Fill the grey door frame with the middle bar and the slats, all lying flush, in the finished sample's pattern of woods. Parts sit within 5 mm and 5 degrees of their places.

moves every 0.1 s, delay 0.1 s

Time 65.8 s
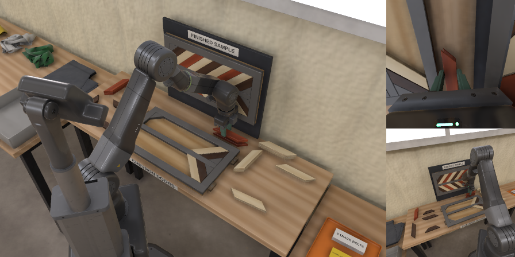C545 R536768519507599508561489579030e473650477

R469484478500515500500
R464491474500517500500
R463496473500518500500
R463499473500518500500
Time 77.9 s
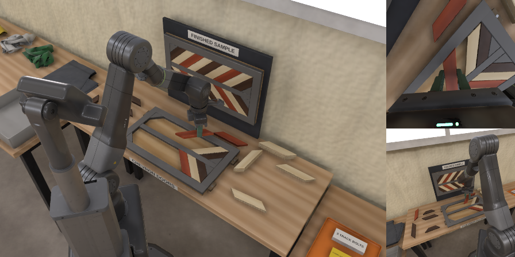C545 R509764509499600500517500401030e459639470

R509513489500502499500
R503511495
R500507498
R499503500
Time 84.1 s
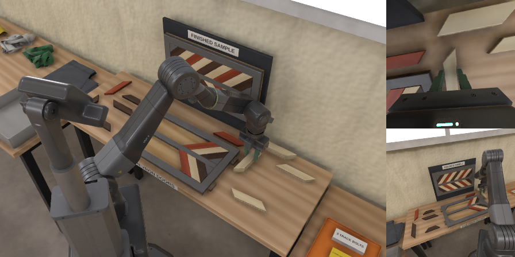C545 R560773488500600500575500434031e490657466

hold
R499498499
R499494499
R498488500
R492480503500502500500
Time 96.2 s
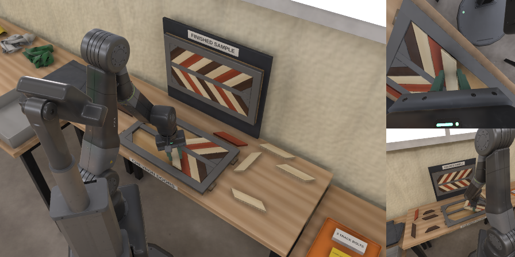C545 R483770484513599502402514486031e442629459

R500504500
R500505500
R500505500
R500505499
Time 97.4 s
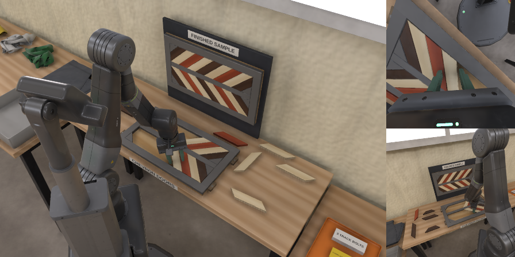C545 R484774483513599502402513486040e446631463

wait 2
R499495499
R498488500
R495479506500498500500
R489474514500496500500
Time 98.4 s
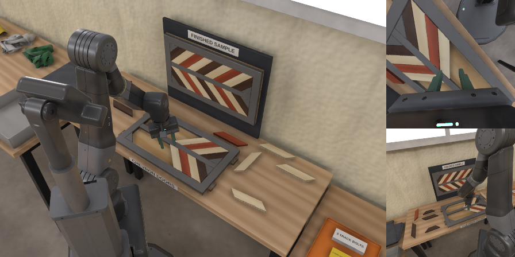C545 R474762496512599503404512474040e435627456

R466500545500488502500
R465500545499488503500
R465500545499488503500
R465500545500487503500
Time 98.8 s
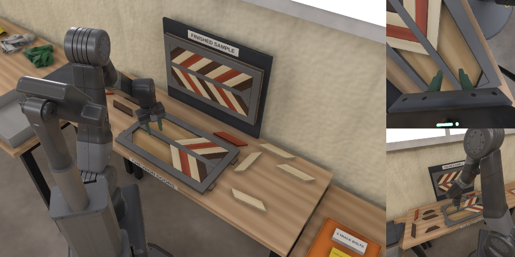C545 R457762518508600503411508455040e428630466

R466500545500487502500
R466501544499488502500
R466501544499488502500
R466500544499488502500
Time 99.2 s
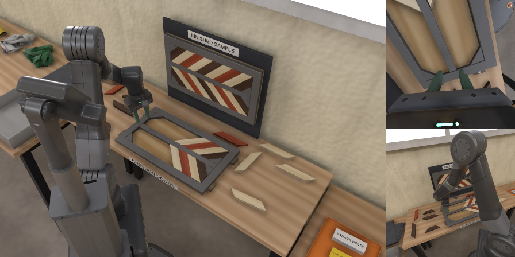C545 R442762538504600502421505438040e422635477

R466499544499488502500
R467500543499488502500
R469502540499489502500
R472504536499490502500
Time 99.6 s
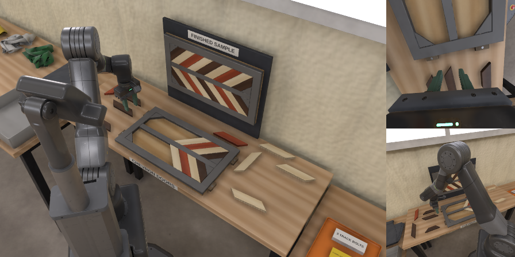C545 R429762554502600501432502427040e418640485

R478508528500492501500
R485512519500494501500
R492512510
R497510503
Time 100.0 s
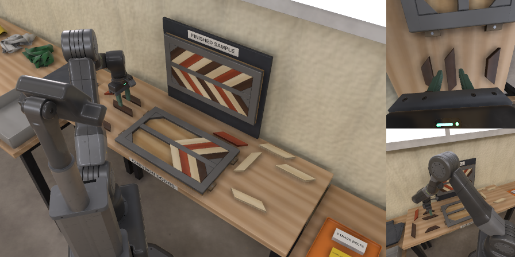C545 R420767566500600499440500420040e413647495

R499507500
R500504499
hold
hold
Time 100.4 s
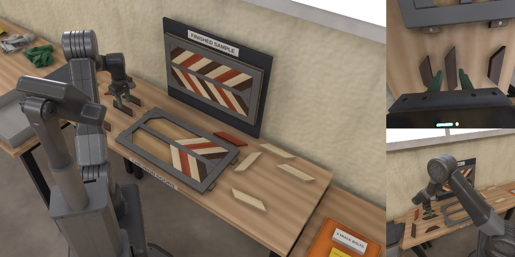C545 R420770566500600500440500420040e412649497

hold
R500499499500499500500
R500500499
R500504499500500500500
R500508498
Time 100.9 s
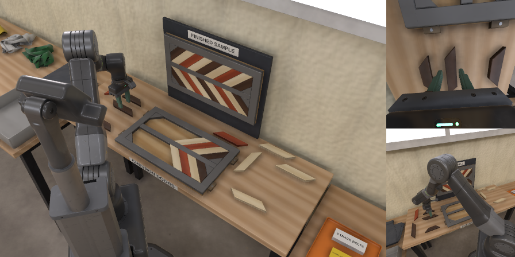C545 R420770566500600500441500419040e412649497

R500512498
R500514499
R500512499
R500508499
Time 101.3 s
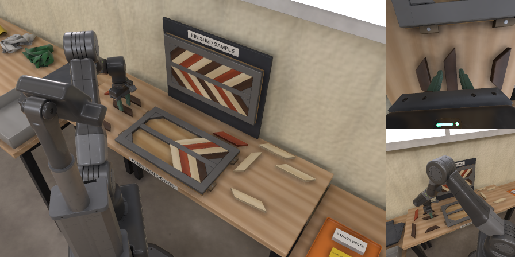C545 R420775566500600499441500419040e412652500

hold
hold
R499499499500500500481
hold
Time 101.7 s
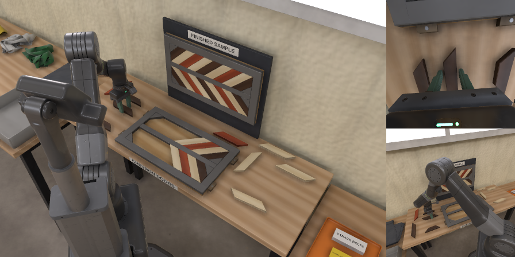C545 R420777566500600500441500419040e412653501

hold
hold
hold
hold
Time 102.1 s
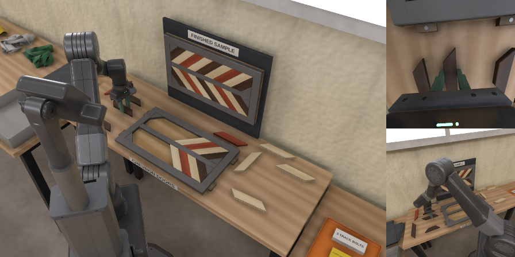C545 R420777566500600499441500419030e412653501

hold
R500495499
R501489499
R504479497501499500500
R508471494501498500500
R520470486500494500500
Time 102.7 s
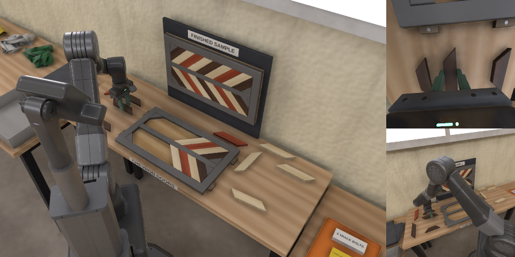C545 R421771565500600500442500419030e413648496

R532476478500490500500
R541485473500488500500
R544493471499487500500
R545498470499487500500
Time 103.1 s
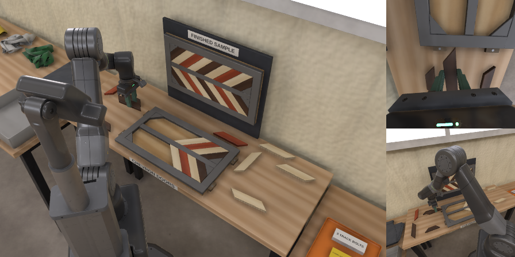C545 R433762558500600501452501412030e419642489

R545500470500487499500
R544499470500486499500
R544499470500486500500
R545499470500487500500
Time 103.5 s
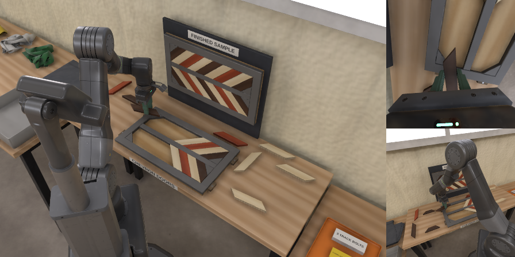C545 R455762544500600500474500403030e431638482

R544500470500487499500
R544499470500486499500
R544499470500486500500
R543500471500487500500
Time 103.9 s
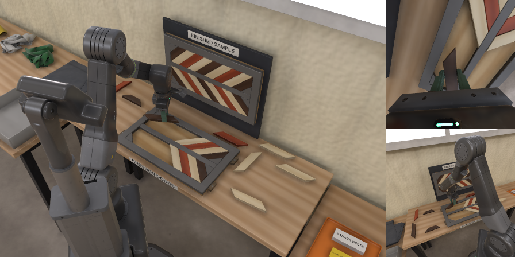C545 R475762531500600501494500400030e441637477

R539502473499488499500
R533506477499490499500
R526509482500492499500
R516511488500494500500
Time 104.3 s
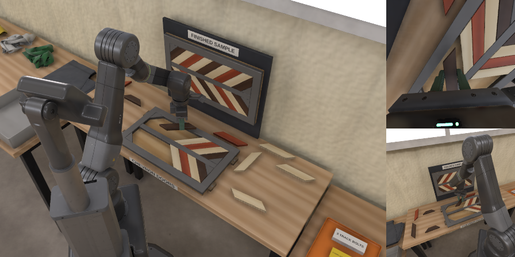C545 R490764522500600500509500400030e448637475

R508512493
R503510497
R500506499500500499500
R499503500
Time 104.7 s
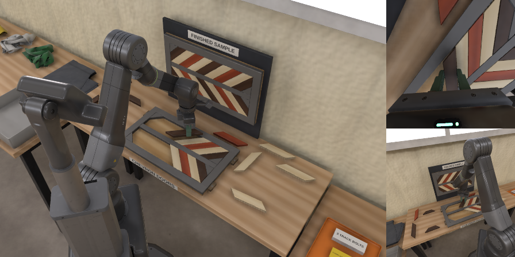C545 R495769518500600500514500401030e452640477

hold
R499500499
hold
hold
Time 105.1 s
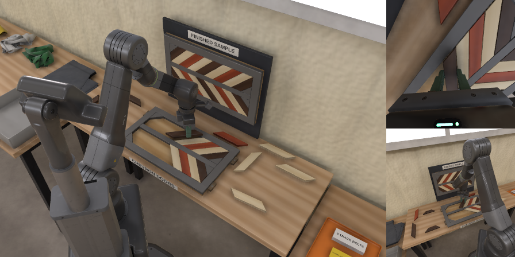C545 R495770518500600500515500401030e452640477

hold
R500500499
R500503499
R499505499
R499505499500501500500
R500504499
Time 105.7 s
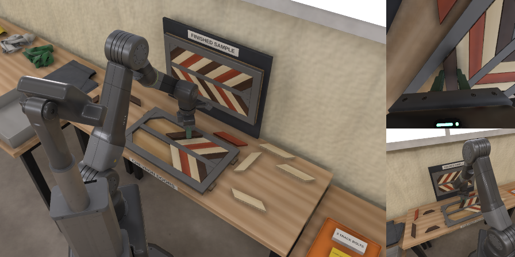C545 R495771518500600500514500401030e453641478

R501503498
R501502498
R501501498
R500501499500500500510
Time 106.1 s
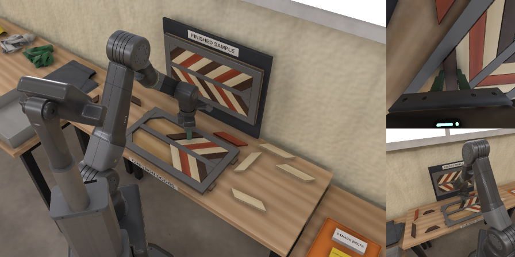C545 R496773518500600500514500401030e454641479

R499500499500500500509
hold
hold
hold
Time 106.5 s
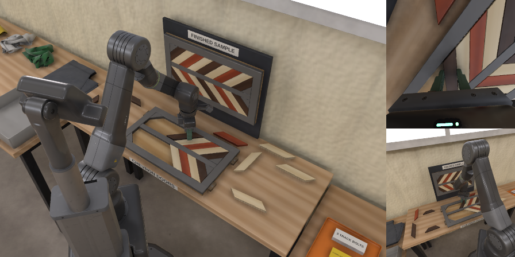C545 R496773518500600500514500401034e454642479

hold
hold
hold
R499495499
R498489500
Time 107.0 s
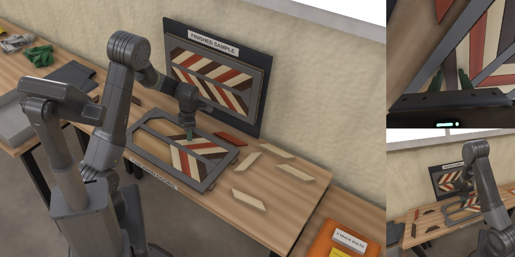C545 R496773518500600500514500401039e454642479

R493480503500499500500
R486475507501497500500
R473478513500495500500
R461485519500493500500
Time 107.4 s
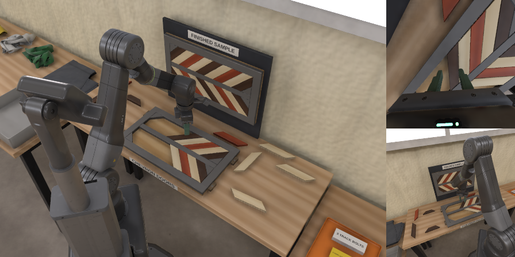C545 R492765520500600500517500401039e450638475

R454492524500492500500
R452497524500491500500
R452500524500491500500
R452500524500491501500
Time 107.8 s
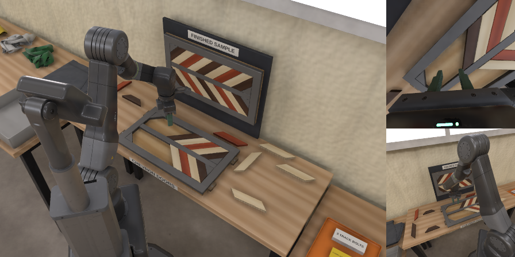C545 R472762530501600500529500404039e439636476

R452499524500491501500
R452499524501492500500
R452499524501492500500
R452499525500491501500
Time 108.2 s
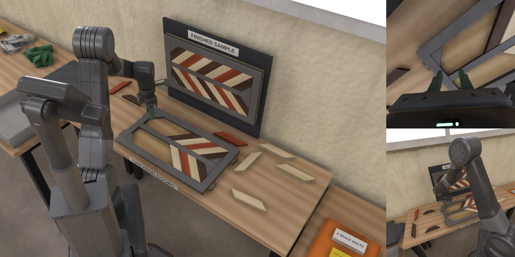C545 R451762541501600500541500409039e429637480

R452499525500491501500
R452500524500492500500
R452500524501492500500
R453499524501491501500
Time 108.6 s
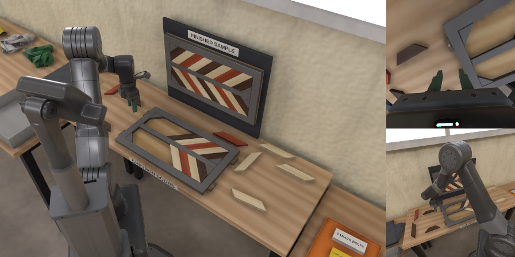C545 R430762552501600500552499415039e419639485

R453499524500491501500
R453499524500491501500
R452500524500492500500
R453499524501492500500
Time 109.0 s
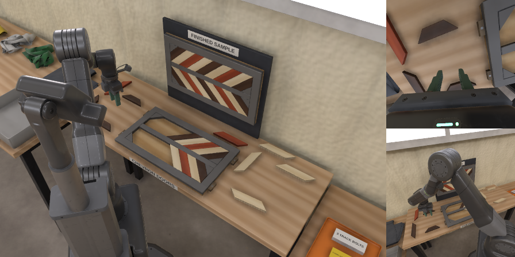C545 R407762564501600499564499424039e406646492

R453499524501491501500
R454500523500491501500
R457503521500492500500
R463505519500493500500
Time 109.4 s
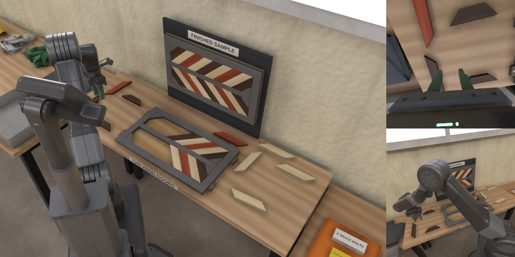C545 R389762573500600500573499431039e399651496

R472509514501495501500
R481512510501497501500
R490511505
R497510501500499500500
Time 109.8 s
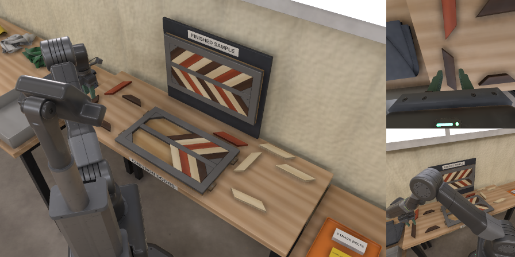C545 R377767579500600500577500436039e391658501

R500506500
R501503499
R501501499
hold
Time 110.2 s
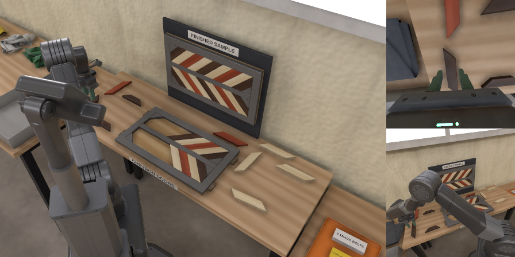C545 R377769579500600500578500437039e390660502

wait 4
R502499499
hold
hold
hold
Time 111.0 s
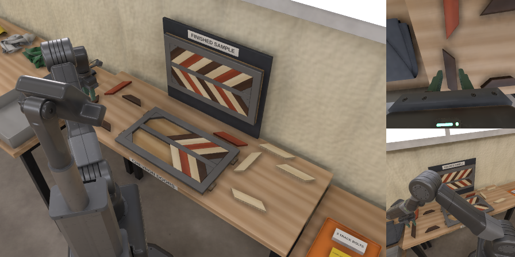C545 R377770579500600500578500437039e391660502

R500504498500499500500
R500508497
R500512497500499500500
R500514498
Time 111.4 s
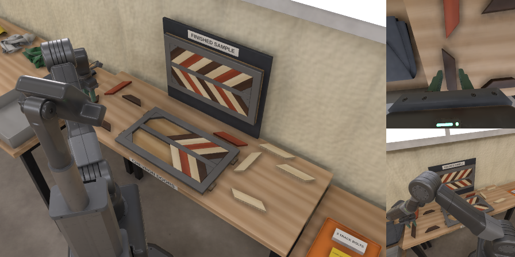C545 R377773578500600500578500438039e390661503

R500512499
R500508499
R501504499
hold
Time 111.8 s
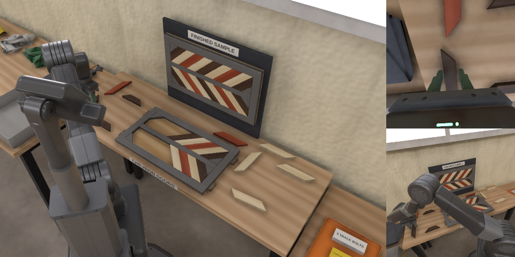C545 R377777578500600500579500438039e390663504

hold
R500498499500500500481
hold
hold
hold
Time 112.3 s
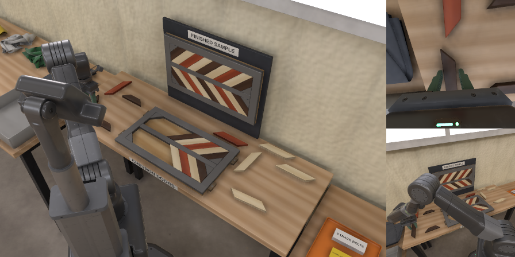C545 R377777578500600500579500438031e389663504

hold
R501495499
R501489499
R504479497
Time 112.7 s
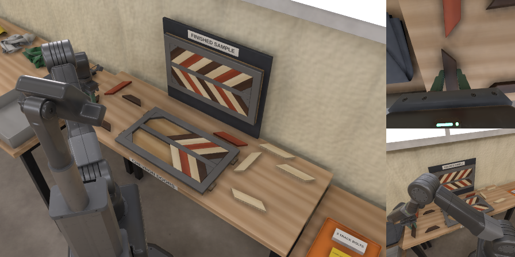C545 R377776578500600500579500438030e390663504

R508472493500498500500
R519470484500495500500
R530475474500493500500
R537484468500491500500
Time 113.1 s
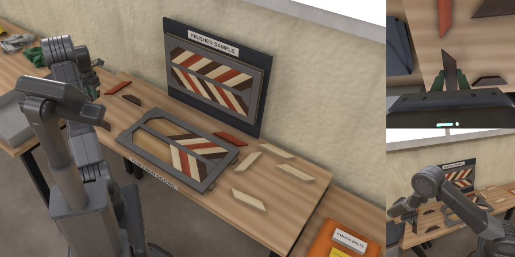C545 R385764572500600500582500443030e396652496

R540493466500490500500
R541499465500490500500
R541500464500490500500
R541499464499490500500
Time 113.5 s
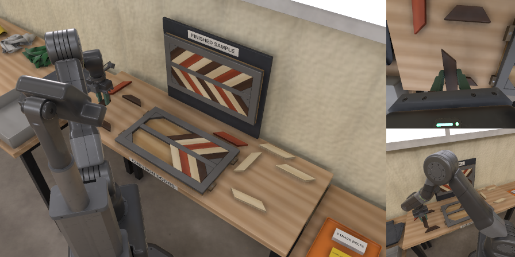C545 R401762559500600501589501455030e403644489

R541499465499490500500
R541499465500490499500
R541499465500490499500
R541499465500490500500
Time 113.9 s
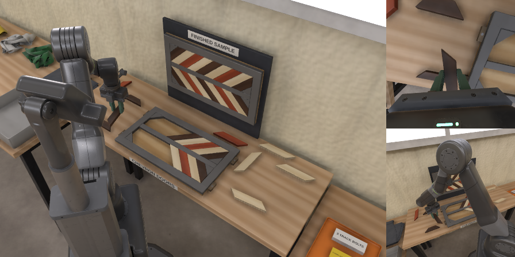C545 R421762542500600500596500471030e414636479

R541500465500490500500
R540499465500490499500
R540499464499490499500
R541499464499490499500
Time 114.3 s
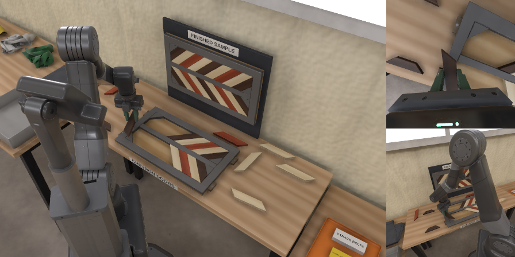C545 R437762529500600500599500484030e420633473

R541499465500490500500
R541499465500490500500
R540500465500490499500
R539501466500491499500
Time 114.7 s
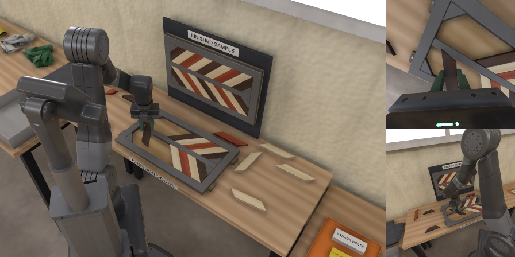C545 R455762514499600500600501499030e428630466

R536502468499491499500
R531505473499492499500
R525509479500494499500
R516512487500496500500
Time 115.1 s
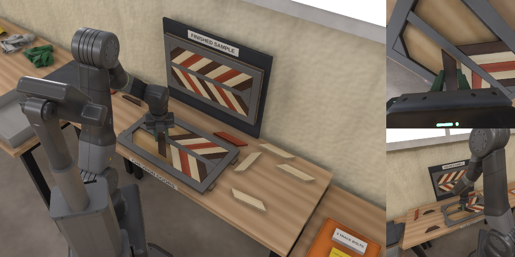C545 R470764502500600500599500512030e435629462

R508513493
R502510497
R500506499500500499500
R499503500
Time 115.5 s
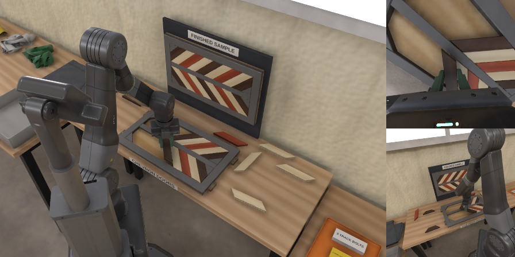C545 R473769499499600500599501514030e440631465

hold
hold
R499500499
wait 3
R500499500
R500500500
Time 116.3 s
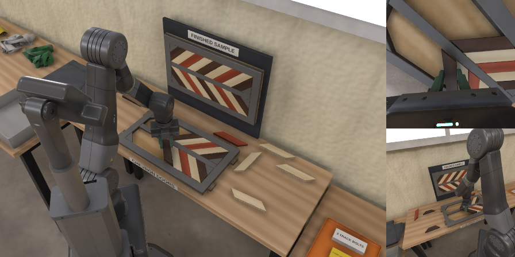C545 R473770499500600500599500514030e440631466

R499503500500499500500
R499505500
R499505500500499500500
R500505500
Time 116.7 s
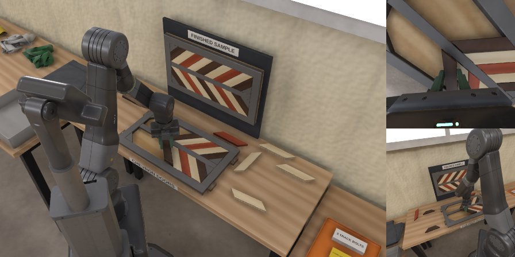C545 R473771500500600500599500515030e441632467

R501504499
R502502498
R501501498
R500501498500500500510
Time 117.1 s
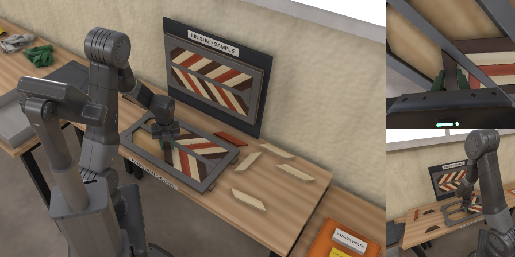C545 R474773499500600500599500516030e442633469

R499501499500500500509
hold
hold
hold
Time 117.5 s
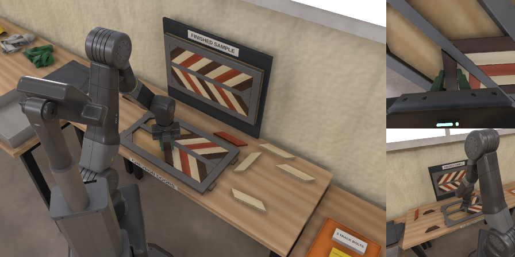C545 R474773499500600500599500516039e442633469

hold
hold
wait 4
R498500500
hold
